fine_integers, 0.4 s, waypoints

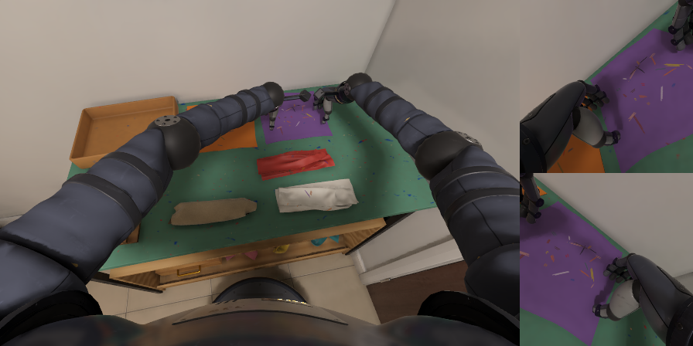R 751 -225 815, 1 4 -100, 98 21 2, 57, tips 15 11 125, 21 83 126, 4 82 125, -12 83 121, -27 85 109. L 719 -36 816, 2 -3 -100, -99 -11 -2, 57, tips 15 -11 124, 21 -82 125, 4 -83 125, -12 -83 122, -28 -86 109. Base. Head 0 58. Camera 120 0 1409, 53 0 -85, 0 -100 0
75080,-22486,81533,-19589,-24364,-613,5672,1472,1092,12452,2114,8283,12551,394,8247,12527,-1228,8323,12124,-2732,8514,10893,71885,-3647,81620,23380,-20911,586,5672,1520,-1085,12432,2118,-8229,12522,409,-8284,12514,-1240,-8342,12185,-2772,-8559,10916,0,0,0,15,10136

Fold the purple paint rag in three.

75318,-22409,79328,-19597,-24369,-629,5675,1481,1124,12451,2110,8234,12549,397,8262,12528,-1224,8328,12121,-2728,8479,10934,72187,-3605,79346,23375,-20880,686,5649,1526,-1092,12434,2115,-8246,12523,412,-8319,12518,-1264,-8288,12187,-2734,-8536,10918,18,0,1,34,10128
